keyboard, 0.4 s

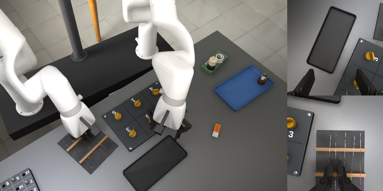R -200 931 439, 23 96 -18, -63 0 -77, 12. L 90 897 440, -13 94 -31, -89 2 46, 89. Camera 991, 1 83 55, 100 -1 0

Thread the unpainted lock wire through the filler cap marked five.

R> f20 s1
